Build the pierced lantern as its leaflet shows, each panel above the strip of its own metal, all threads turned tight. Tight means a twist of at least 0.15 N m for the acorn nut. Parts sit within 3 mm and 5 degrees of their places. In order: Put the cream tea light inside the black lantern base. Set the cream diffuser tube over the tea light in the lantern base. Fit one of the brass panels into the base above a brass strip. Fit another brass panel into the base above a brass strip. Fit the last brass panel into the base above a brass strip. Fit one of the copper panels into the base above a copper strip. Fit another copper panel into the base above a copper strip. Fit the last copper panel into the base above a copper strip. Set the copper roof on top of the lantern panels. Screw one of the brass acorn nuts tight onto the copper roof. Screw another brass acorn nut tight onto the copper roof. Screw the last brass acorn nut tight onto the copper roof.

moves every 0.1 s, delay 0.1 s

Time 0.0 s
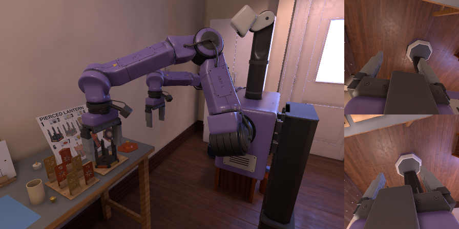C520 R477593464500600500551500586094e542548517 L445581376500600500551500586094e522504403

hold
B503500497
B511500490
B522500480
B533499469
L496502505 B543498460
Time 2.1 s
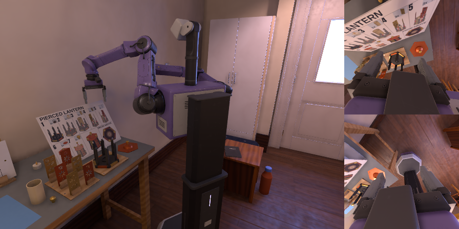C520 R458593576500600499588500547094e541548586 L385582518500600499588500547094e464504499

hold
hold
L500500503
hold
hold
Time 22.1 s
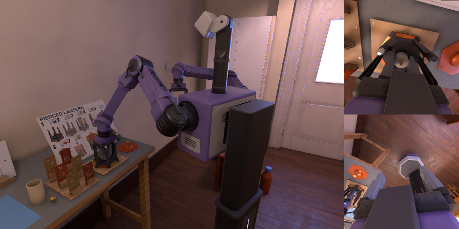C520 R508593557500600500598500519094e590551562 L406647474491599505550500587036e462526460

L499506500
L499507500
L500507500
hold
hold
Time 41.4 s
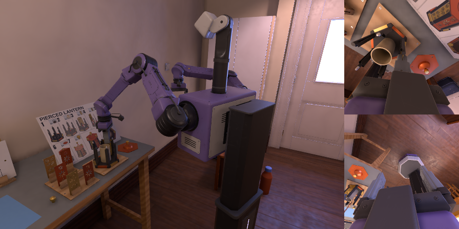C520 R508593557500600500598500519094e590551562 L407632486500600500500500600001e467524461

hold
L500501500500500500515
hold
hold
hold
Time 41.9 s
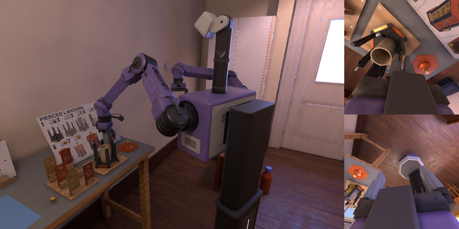C520 R508593557500600500598500519094e590551562 L407632486500600500500500600015e467524461

L501498500
L501488500
L500477497e509489495
L496471485500494500500e510485491
L494474470500488500500e507484487
L490483455500481500500e501485485
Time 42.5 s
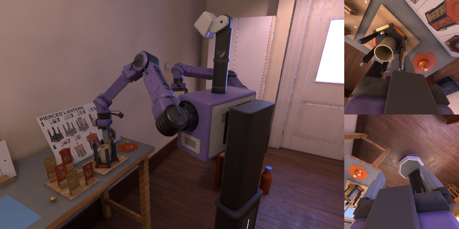C520 R508593558500600500598500519094e590551562 L407626485500600500498500600015e469521459

L488492447500478500500e496488484
L487498443500476499500e493491485
L487500442500475499500
L487500441500475500500
L487500441500475500500
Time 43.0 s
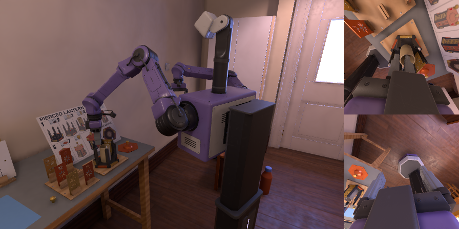C520 R508593557500600500598500519094e590551562 L402622463500600501467500595015e468516453

L487500441500476500500
L487500441499475500500
L487500441499475500500
L487500442499475500500
L487500442500476500500
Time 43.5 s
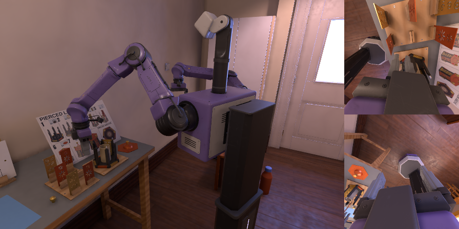C520 R508593557500600500598500519094e590551562 L398622441500600501438499579015e462514445

L488503445500477500500e481505486
L490514454499481500500e479510489
L493526466499486501500e477515492
L496533481499492501500
L498530492
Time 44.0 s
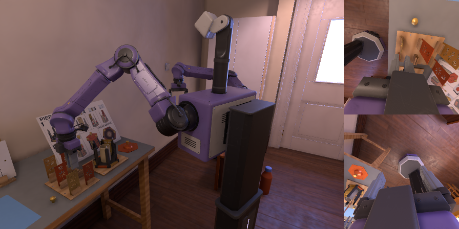C520 R508593557500600500598500519094e590551562 L393626417500600501415500553015e453517438

L500521498
hold
L501504500500500500500
hold
L500500500
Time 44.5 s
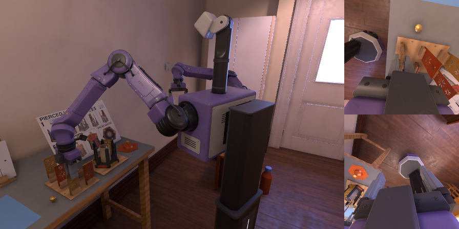C520 R508593557500600500598500519094e590551562 L393634414500600500413500550015e449521437

hold
hold
L500499500500500500484
hold
hold
hold
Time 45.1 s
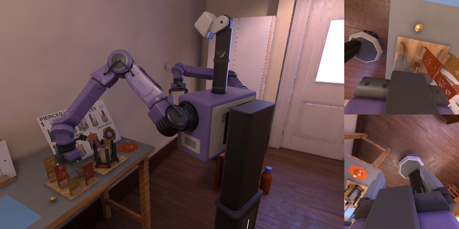C520 R508593557500600500598500519094e590551562 L393634414500600501413500550001e448521437

L500494500
L500483500
L500467500
L500451501
L503441505
L507436511
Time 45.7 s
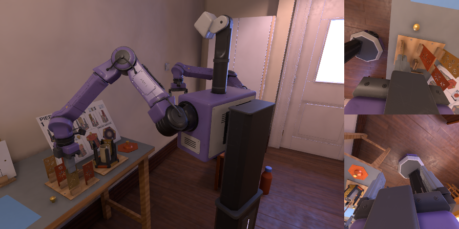C520 R508593557500600500598500519094e590551562 L392625415500600501413500550001e453517437

L513441522e541480513
L519450535
L525464547
L529478555
L532489559
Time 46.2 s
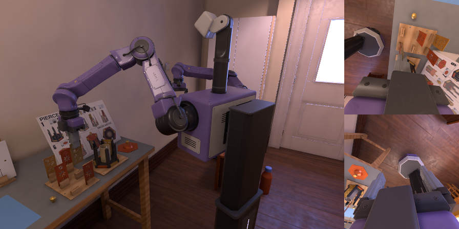C520 R508593557500600500598500519094e590551562 L398602425499600500413499550001e471508443

L533496560500501499500
L533500560e534499511
L533501561e528495499
L532505558e519492491
L529510552e509493490
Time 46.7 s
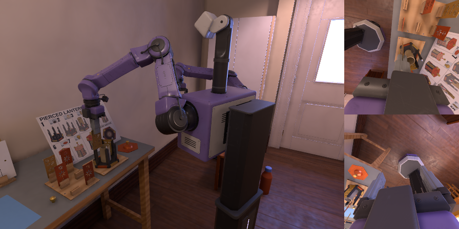C520 R508593558500600500598500519094e590551562 L411599451500600500414500550001e486507450

L522517540e500496494
L513522525e494501500
L506521513e492503503
L502514505e494502502
L501507501500500500500
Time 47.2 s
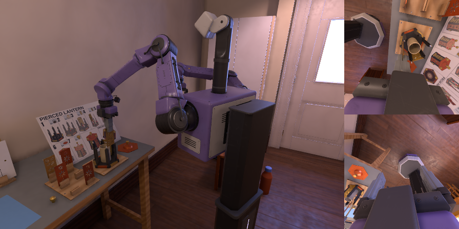C520 R508593558500600500598500519094e590551562 L419606466500600500414500550001e488506448

hold
hold
hold
hold
L498500502
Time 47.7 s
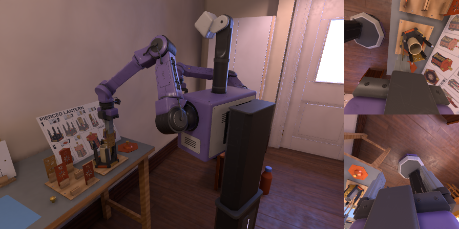C520 R508593557500600500598500519094e590551562 L419607466500600500414500550001e487507449

L496501503
L496504503
L498509501
L499519500
L500530500
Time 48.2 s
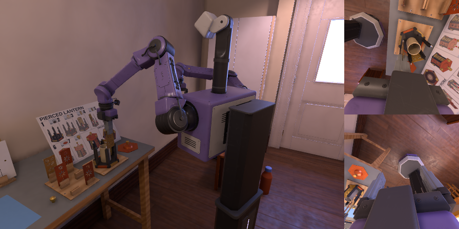C520 R508593557500600500598500519094e590551562 L418609467500600500414500550001e485507449

L500540500
L500546500
L500544500
L501537500
L500525500
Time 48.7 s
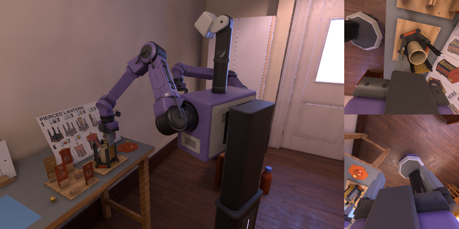C520 R508593557500600500598500519094e590551562 L418625467500600500414501551001e477512454

L500516499
hold
hold
hold
hold
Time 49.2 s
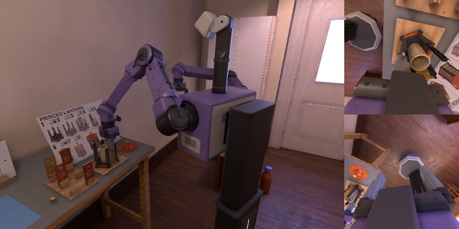C520 R508593557500600500598500519094e590551562 L418632467500600500414500550001e473515455

L499500500
hold
hold
L500500500
L500500500500500500515
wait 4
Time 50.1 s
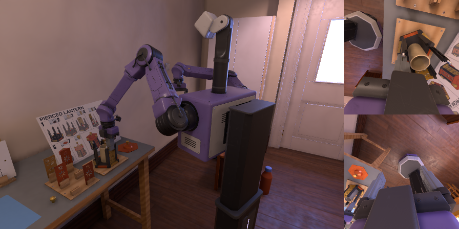C520 R508593557500600500598500519094e590551562 L418632467500600500414500550001e473515455

hold
hold
L500492500
L500481500
L493468496
L484461490
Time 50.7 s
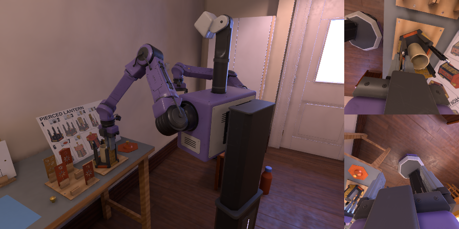C520 R508593557500600500598500519094e590551562 L417631467500600500414500550015e474514454

L467467482
L453480476
L443492470
L439497468
L438497468
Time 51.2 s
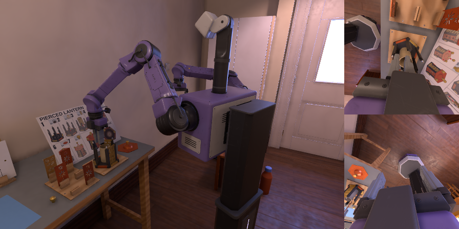C520 R508593557500600500598500519094e591551562 L404618460501600500414500550015e469512448

L439496468
L440496468
L440497468
L439498468
L439499468
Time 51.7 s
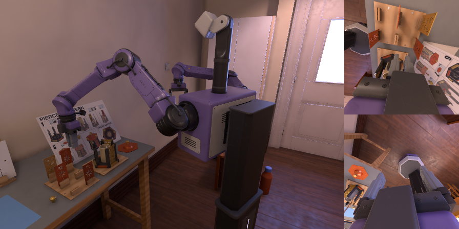C520 R508593557500600500598500519094e591551562 L381616447501600500414501550015e450520440

L449510474
L464524481
L480532490
L491531496
L497522500
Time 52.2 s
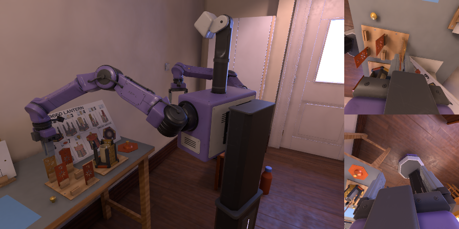C520 R508593557500600500598500519094e591551562 L359621435501600500414501550015e436535432

L500513501
hold
hold
hold
L500500500500500500484
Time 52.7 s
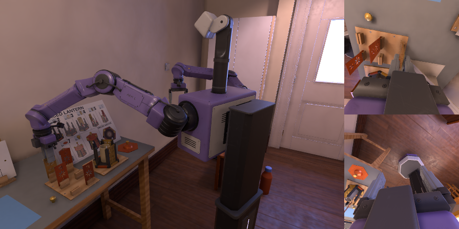C520 R508593557500600500598500519094e590551562 L358628434500600500414500550015e434538432

hold
hold
hold
L500499500
L500490500
L501478500500499500500
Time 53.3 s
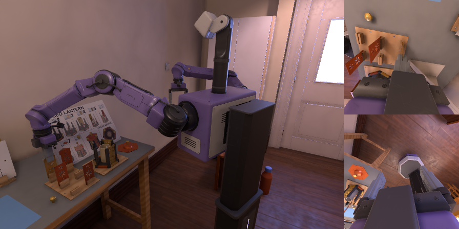C520 R508593557500600500598500519094e590551562 L358628435500600500414500550001e434538433

L507469502500493501500e513480505
L516466504500485501500e519474509
L529471507500479500500e527469514
L539477509500476500500e533466517
L546482512500476500500
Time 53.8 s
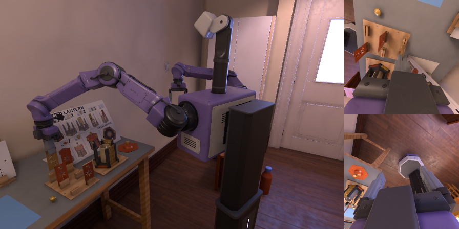C520 R508593557500600500598500519094e590551562 L362617436500600500408500538001e440529435

L547485513500475500500
L544485518500475499500
L540486522500475499500
L535486529500475499500
L531486534500475500500
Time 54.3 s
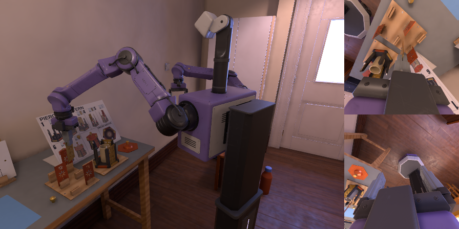C520 R508593557500600500598500519094e590551562 L381610443499600500400499503001e456517444

L527486540500475500500
L524486543500476499500
L521489542500477499500
L517493538500478499500
L511501528500482500500
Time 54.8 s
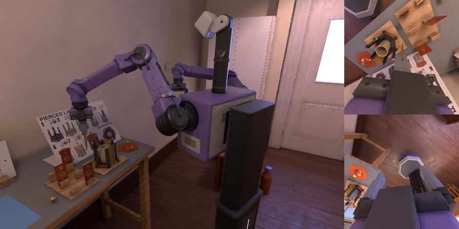C520 R508593558500600500598500519094e590551562 L392604459499600500406499467001e469515453

L506509516500487500500
L502511506500492500500
L501508501
hold
hold
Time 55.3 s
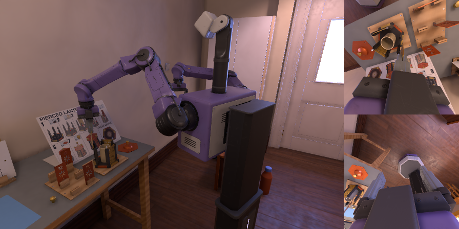C520 R508593557500600500598500519094e590551562 L395607467500600499414499450001e471518457

hold
L503501501501501500500
L504502502
L504505502
L503509501e500505505
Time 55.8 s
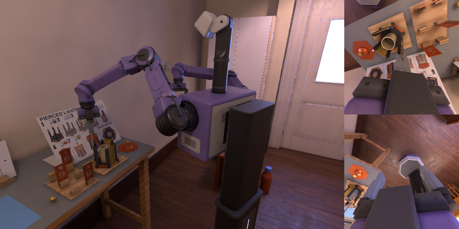C520 R508593557500600500598500519094e590551562 L395607467500600500413500450001e471517457

L502520500
L500530500
L500541500
L500546500
L500544500
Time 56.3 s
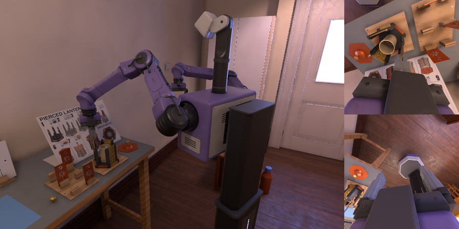C520 R508593558500600500598500519094e590551562 L396619467500600500413500450001e469521459

L500536500
L500525500
L500516500
L500508500
hold
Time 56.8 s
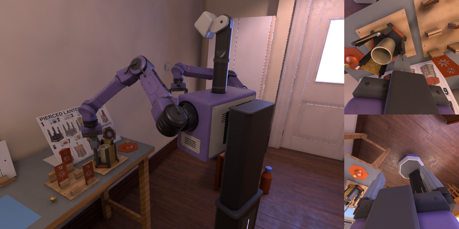C520 R508593557500600500598500519094e590551562 L396632467500600500413500450001e464527462

hold
hold
L499500500
hold
hold
L500500500
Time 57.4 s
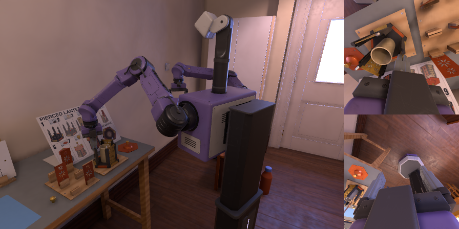C520 R508593557500600500598500519094e590551562 L396632467500600500413500450001e463527462

L500500500500500500515
hold
hold
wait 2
L501492500
L501482499
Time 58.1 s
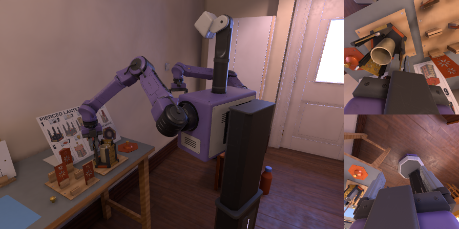C520 R508593557500600500598500519094e590551562 L396632467500600500413500450015e463527462

L501475496500506500500
L501474492500513500500
L503481484500519500500
L504489475500522500500
L505495468500523500500
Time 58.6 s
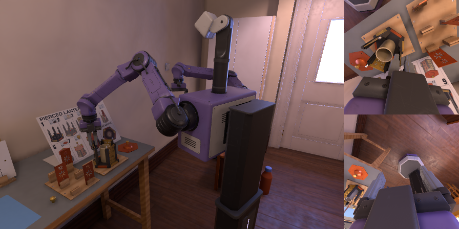C520 R508593558500600500598500519094e590551562 L396623465500600500408500461015e466522459

L505498464500523499500
L505499464500523499500
L506500464500523499500
L506500464500523500500
L506500463500523500500e497489481
